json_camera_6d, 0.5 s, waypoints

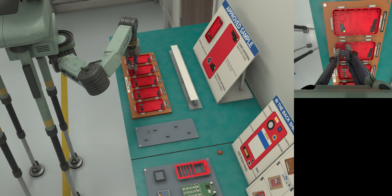R -70 -156 1827, 4 66 75, 99 -13 6, 13. Base. Camera 1203, -5 -72 -70
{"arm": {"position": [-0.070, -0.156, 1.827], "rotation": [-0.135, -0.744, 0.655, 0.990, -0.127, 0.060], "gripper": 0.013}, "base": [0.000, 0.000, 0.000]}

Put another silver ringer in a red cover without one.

{"arm": {"position": [-0.071, -0.157, 1.839], "rotation": [-0.178, -0.744, 0.644, 0.984, -0.156, 0.091], "gripper": 0.009}, "base": [0.000, 0.000, 0.000]}
